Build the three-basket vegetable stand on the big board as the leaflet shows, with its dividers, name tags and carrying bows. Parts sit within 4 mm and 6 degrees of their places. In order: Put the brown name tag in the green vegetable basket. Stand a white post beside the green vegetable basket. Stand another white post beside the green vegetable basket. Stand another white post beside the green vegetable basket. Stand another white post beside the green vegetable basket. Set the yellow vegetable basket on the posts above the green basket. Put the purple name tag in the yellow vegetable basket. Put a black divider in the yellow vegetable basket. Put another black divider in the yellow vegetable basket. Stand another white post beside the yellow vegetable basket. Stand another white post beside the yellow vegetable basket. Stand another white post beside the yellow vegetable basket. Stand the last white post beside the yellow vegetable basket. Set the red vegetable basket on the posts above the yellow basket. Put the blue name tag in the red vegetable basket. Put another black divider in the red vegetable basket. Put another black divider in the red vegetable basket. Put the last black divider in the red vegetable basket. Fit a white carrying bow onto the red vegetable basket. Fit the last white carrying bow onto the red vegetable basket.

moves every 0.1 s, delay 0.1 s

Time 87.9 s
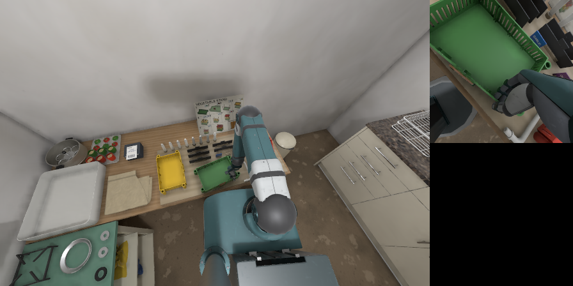C558 R534757337524580445468560574007t515536624i524557625m507559625e534609349 E496558

R502501496499503500500
R501501496499503500500
R501500495499504500500
R502500495499504500500
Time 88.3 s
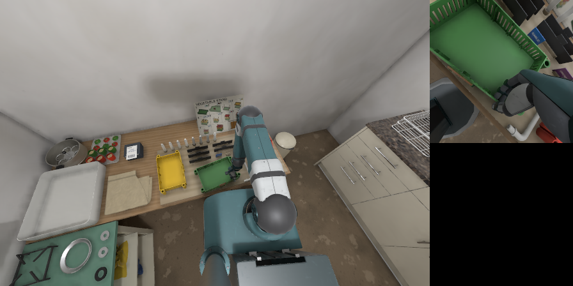C558 R535757336521580444472559575007t515536625i523557624m507559625e535609349 E496558

R502501496499504500500
R502501497499504500500
R502500496499504500500i500498500m499492497
R501500496499503500500
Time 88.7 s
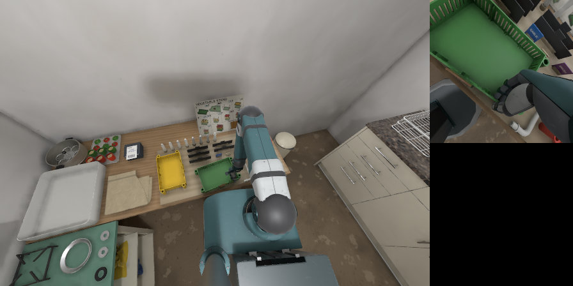C558 R535757334518580443476559577007t515536625i523557624m507560625e536609349 E496558

R501501496499503500500
R501501497499503500500
hold
hold
